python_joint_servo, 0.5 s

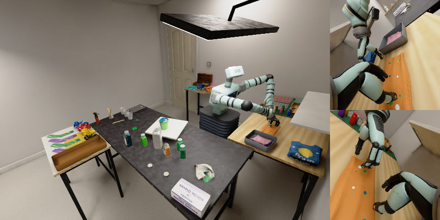R joints 101 29 -99 87 82 -31 40, 521 98 863, 3 6 -100, 49 87 7, 40, tips 13 13 105, 18 65 105, 3 66 105. L joints 110 76 -129 125 28 -14 74, 444 187 859, 5 -6 -100, -63 77 -8, 40, tips 13 -13 105, 17 -65 105, 4 -65 105. Torso joints 210. Base. Camera 908 -1463 1704, -74 53 -42, 61 79 -8
right.servo_j([1.768, 0.505, -1.732, 1.511, 1.426, -0.540, 0.703])
right.gripper.move(0.040)
right.move_thumb(0.013, 0.013, 0.105)
right.move_index(0.018, 0.065, 0.105)
right.move_middle(0.003, 0.066, 0.105)
left.servo_j([1.921, 1.326, -2.259, 2.182, 0.482, -0.238, 1.293])
left.gripper.move(0.040)
left.move_thumb(0.013, -0.013, 0.105)
left.move_index(0.017, -0.065, 0.105)
left.move_middle(0.004, -0.065, 0.105)
torso.move(0.210)
base.move(0.000, 0.000, 0.000)

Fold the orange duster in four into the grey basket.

right.servo_j([1.605, 0.333, -1.516, 1.129, 2.032, -0.752, -0.239])
right.move_thumb(0.013, 0.012, 0.104)
left.servo_j([1.974, 1.104, -2.361, 2.008, 0.398, 0.064, 1.121])
left.move_middle(0.003, -0.066, 0.106)
